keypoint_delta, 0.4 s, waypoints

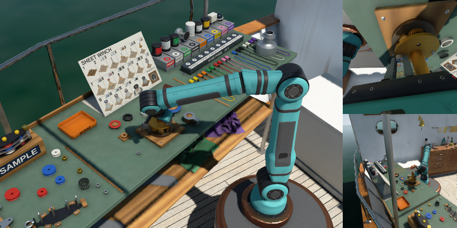R -23 1077 1238, 30 85 44, -84 0 55, 18. Base. Camera 1168, 0 64 77, 100 0 0

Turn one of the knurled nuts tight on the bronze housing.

R500501501486501508515501490 B500500500
